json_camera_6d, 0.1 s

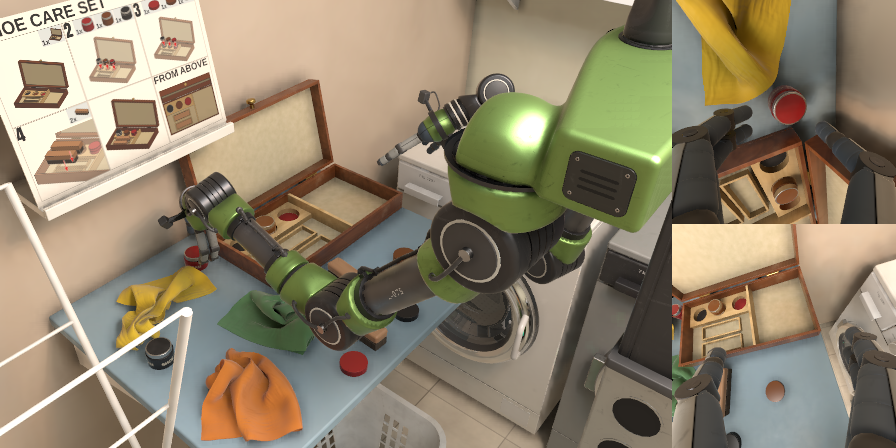R 158 -159 1434, -48 38 79, 75 -30 59, 126, tips 0 -75 146, 12 74 147, -12 74 147. L -300 41 1416, -15 63 76, -50 -71 49, 69, tips 0 44 145, 12 -42 147, -12 -43 146. Base. Camera 1815, -1 -81 -59
{"right": {"position": [0.158, -0.159, 1.434], "rotation": [-0.457, -0.878, 0.140, 0.748, -0.295, 0.594], "gripper": 0.126, "thumb": [0.000, -0.075, 0.146], "index": [0.012, 0.074, 0.147], "middle": [-0.012, 0.074, 0.147]}, "left": {"position": [-0.300, 0.041, 1.416], "rotation": [-0.854, 0.307, -0.421, -0.499, -0.712, 0.494], "gripper": 0.069, "thumb": [0.000, 0.044, 0.145], "index": [0.012, -0.042, 0.147], "middle": [-0.012, -0.043, 0.146]}, "base": [0.000, 0.000, 0.000]}

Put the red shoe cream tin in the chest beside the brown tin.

{"right": {"position": [0.158, -0.159, 1.434], "rotation": [-0.457, -0.878, 0.141, 0.748, -0.294, 0.595], "gripper": 0.126, "thumb": [0.000, -0.075, 0.146], "index": [0.012, 0.074, 0.147], "middle": [-0.012, 0.074, 0.147]}, "left": {"position": [-0.309, 0.050, 1.433], "rotation": [-0.854, 0.308, -0.419, -0.508, -0.666, 0.546], "gripper": 0.070, "thumb": [0.000, 0.044, 0.145], "index": [0.012, -0.043, 0.147], "middle": [-0.012, -0.043, 0.146]}, "base": [0.000, 0.000, 0.000]}
